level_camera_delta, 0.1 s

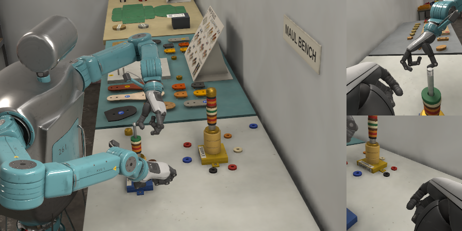R -99 810 1239, -14 87 48, 96 0 28, 31, tips 16 15 108, 16 79 108, 6 43 74. L -124 735 1420, -39 86 -33, -63 1 78, 27, tips 16 -18 107, 16 -75 109, 7 -44 67. Base. Camera 902, -2 43 90, 100 5 0

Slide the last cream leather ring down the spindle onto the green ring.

R500500500500500500499t499500499i500501500m500500500 L524494545500492500505t500503500i499495501m500500506
